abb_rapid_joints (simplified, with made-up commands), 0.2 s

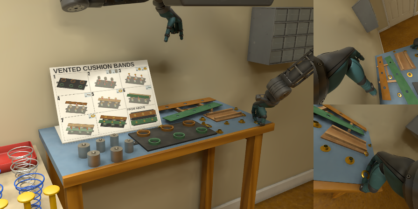R joints -46 48 -27 103 -54 -36 110, 160 -345 -4, 4 0 -100, 98 -21 4, 15, tips 17 25 106, 17 66 108, 6 43 70, -10 40 62. L joints 65 33 -81 118 54 -61 26, 417 -41 355, -1 0 -100, -50 86 0, 72, tips 15 12 123, 15 -105 124, 6 -44 78, -10 -40 70. Torso joints 636. Base. Camera -888 511 500, 89 -32 -31, -34 -94 0
T_ROB_R: MoveAbsJ [-46.2,47.9,-27.1,102.8,-53.5,-35.6,109.6], v10, fine, tool0;
T_ROB_R: g_MoveTo 14.6;
T_ROB_R: Set_thumb [17.1,25.0,106.4];
T_ROB_R: Set_index [17.3,65.7,108.4];
T_ROB_R: Set_middle [6.3,43.4,70.0];
T_ROB_R: Set_ring [-10.2,40.3,62.1];
T_ROB_L: MoveAbsJ [65.0,33.4,-81.4,118.1,54.3,-60.7,25.8], v10, fine, tool0;
T_ROB_L: g_MoveTo 71.7;
T_ROB_L: Set_thumb [15.2,12.2,123.0];
T_ROB_L: Set_index [15.4,-105.4,123.8];
T_ROB_L: Set_middle [6.3,-43.5,78.2];
T_ROB_L: Set_ring [-10.1,-40.1,70.3];
Set_torso [635.5];
Set_base [0.0,0.0,0.0];

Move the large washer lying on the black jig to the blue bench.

T_ROB_R: MoveAbsJ [-46.2,47.8,-27.1,102.7,-53.6,-35.6,109.7], v10, fine, tool0;
T_ROB_R: g_MoveTo 12.6;
T_ROB_R: Set_thumb [16.8,25.3,106.4];
T_ROB_R: Set_index [17.5,63.0,107.5];
T_ROB_R: Set_middle [6.2,43.4,70.8];
T_ROB_R: Set_ring [-10.2,40.4,62.0];
T_ROB_L: g_MoveTo 71.9;
T_ROB_L: Set_thumb [15.1,12.0,123.1];
T_ROB_L: Set_index [15.4,-105.7,124.0];
T_ROB_L: Set_middle [5.7,-43.0,74.6];
T_ROB_L: Set_ring [-10.2,-40.4,66.6];
